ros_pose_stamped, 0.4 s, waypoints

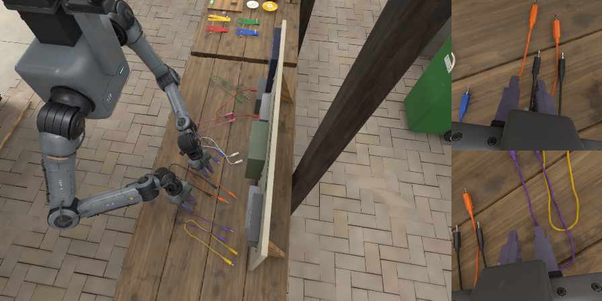R 395 -303 83, 46 -19 -87, -40 -92 -1, 21. L 442 -138 75, 43 -25 -87, -50 -87 0, 22. Base. Camera 597 -630 1242, -7 47 -88, 99 15 0
right_pose: {position: {x: 0.3951, y: -0.3032, z: 0.0834}, orientation: {x: 0.946, y: -0.196, z: 0.252, w: 0.050}}
right_gripper: {position: 0.0213}
left_pose: {position: {x: 0.4418, y: -0.1383, z: 0.0752}, orientation: {x: 0.933, y: -0.250, z: 0.250, w: 0.065}}
left_gripper: {position: 0.0216}
base: {forward: 0.0000, left: 0.0000, turn_left: 0.000}

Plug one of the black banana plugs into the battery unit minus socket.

right_pose: {position: {x: 0.3946, y: -0.3286, z: 0.0828}, orientation: {x: 0.946, y: -0.197, z: 0.254, w: 0.051}}
left_pose: {position: {x: 0.4483, y: -0.1633, z: 0.0734}, orientation: {x: 0.933, y: -0.250, z: 0.251, w: 0.066}}
base: {forward: 0.0000, left: -0.0001, turn_left: 0.000}
